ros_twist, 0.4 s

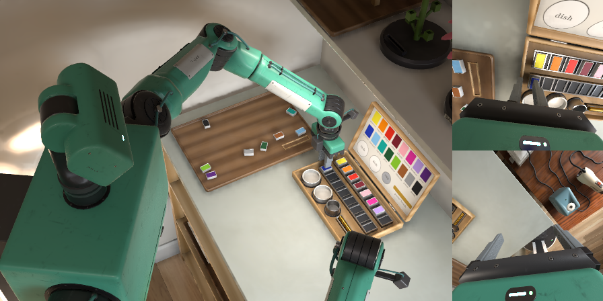R 543 52 235, 0 0 -100, 0 -100 0, 110. L 496 602 41, 0 -2 -100, 53 -85 2, 22. Camera 401 -592 1509, -11 63 -77, 99 12 -4

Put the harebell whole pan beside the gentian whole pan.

right_twist: {linear: {x: -0.006, y: 0.000, z: 0.003}, angular: {x: 0.00, y: 0.00, z: 0.00}}
right_gripper: {position: 0.110}
left_twist: {linear: {x: -0.078, y: 0.117, z: 0.037}, angular: {x: 0.01, y: 0.00, z: 0.09}}
left_gripper: {position: 0.022}
